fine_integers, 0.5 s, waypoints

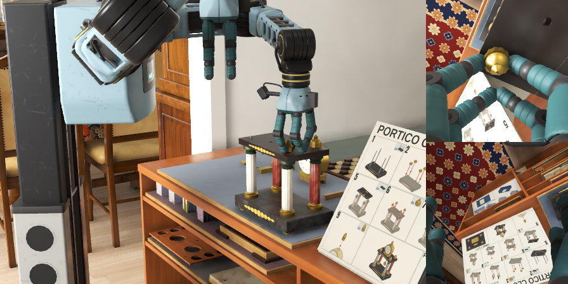R 269 -232 424, 0 0 -100, 0 100 0, 112, tips 19 -66 131, 19 66 131, -19 66 131, -19 -66 131. L 426 23 208, 0 0 -100, 55 83 0, 18, tips 18 17 130, 19 -17 131, -19 -5 127, -19 5 127. Base. Camera 276 -1463 603, -2 97 -25, 100 1 -2
26868,-23223,42375,-5,-31395,1,11170,1858,-6587,13115,1857,6573,13120,-1857,6573,13120,-1857,-6572,13121,42618,2310,20751,-9026,-30070,-37,1809,1823,1690,13006,1857,-1739,13066,-1857,-548,12691,-1857,543,12682,0,0,0

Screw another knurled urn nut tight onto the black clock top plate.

26845,-23231,42377,-5,-31396,-3,11170,1858,-6583,13116,1857,6567,13123,-1857,6567,13123,-1857,-6567,13123,40647,1509,20815,-24370,-19834,52,267,1822,-454,12058,1857,1442,11311,-1857,1325,11528,-1857,-1343,11520,0,5,0
